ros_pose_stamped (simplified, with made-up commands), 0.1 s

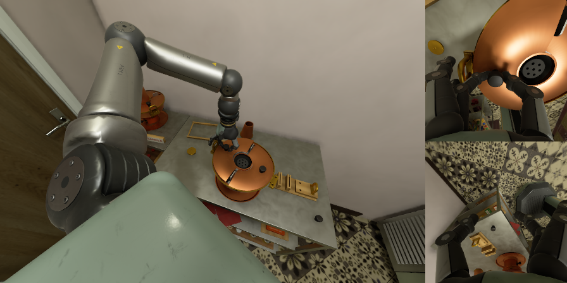R 507 -392 214, 0 0 -100, -100 6 0, 66, tips 0 -42 145, 23 103 129, 0 41 147, -23 102 130. L 457 286 216, 1 -3 -100, 12 -99 3, 16, tips 0 18 144, 23 -78 145, 0 -15 145, -23 -78 145. Base. Head 43 49. Camera 113 53 728, 48 45 -75, 68 -73 0
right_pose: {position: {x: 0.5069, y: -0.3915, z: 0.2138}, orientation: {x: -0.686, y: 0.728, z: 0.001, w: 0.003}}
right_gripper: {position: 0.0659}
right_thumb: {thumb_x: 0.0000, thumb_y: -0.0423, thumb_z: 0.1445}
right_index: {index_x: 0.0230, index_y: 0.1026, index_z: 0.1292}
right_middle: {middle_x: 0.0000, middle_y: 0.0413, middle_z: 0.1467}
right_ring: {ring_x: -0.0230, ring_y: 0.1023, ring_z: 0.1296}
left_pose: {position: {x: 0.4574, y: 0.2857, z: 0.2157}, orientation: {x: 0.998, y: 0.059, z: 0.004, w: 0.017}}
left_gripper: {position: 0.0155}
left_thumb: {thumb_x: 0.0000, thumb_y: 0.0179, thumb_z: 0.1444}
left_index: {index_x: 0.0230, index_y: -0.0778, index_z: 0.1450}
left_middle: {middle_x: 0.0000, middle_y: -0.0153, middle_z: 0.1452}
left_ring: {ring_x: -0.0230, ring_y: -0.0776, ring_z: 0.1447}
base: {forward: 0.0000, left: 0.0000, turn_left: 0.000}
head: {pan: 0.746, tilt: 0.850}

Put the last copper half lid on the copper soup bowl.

right_pose: {position: {x: 0.5067, y: -0.3913, z: 0.2140}, orientation: {x: -0.686, y: 0.728, z: 0.000, w: 0.003}}
right_gripper: {position: 0.0669}
right_thumb: {thumb_x: 0.0000, thumb_y: -0.0435, thumb_z: 0.1445}
right_index: {index_x: 0.0230, index_y: 0.1021, index_z: 0.1288}
right_middle: {middle_x: 0.0000, middle_y: 0.0425, middle_z: 0.1466}
right_ring: {ring_x: -0.0230, ring_y: 0.1022, ring_z: 0.1297}
left_pose: {position: {x: 0.4576, y: 0.2847, z: 0.2117}, orientation: {x: 0.998, y: 0.059, z: 0.004, w: 0.019}}
left_gripper: {position: 0.0009}
left_thumb: {thumb_x: 0.0000, thumb_y: -0.0009, thumb_z: 0.1364}
left_index: {index_x: 0.0230, index_y: -0.0779, index_z: 0.1449}
left_middle: {middle_x: 0.0000, middle_y: 0.0079, middle_z: 0.1352}
left_ring: {ring_x: -0.0230, ring_y: -0.0777, ring_z: 0.1446}
base: {forward: 0.0001, left: 0.0001, turn_left: 0.000}
